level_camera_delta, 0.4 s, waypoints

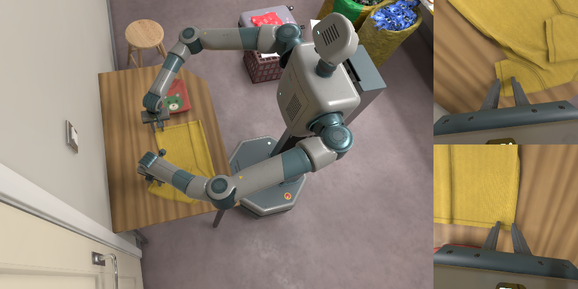R -195 1363 714, 0 100 0, -97 0 -24, 31. L -182 1364 429, -1 100 0, 94 1 -35, 31. Base. Camera 1387, 7 90 42, 100 -8 0

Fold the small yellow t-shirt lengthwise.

R500509500 L499509500 B500500500
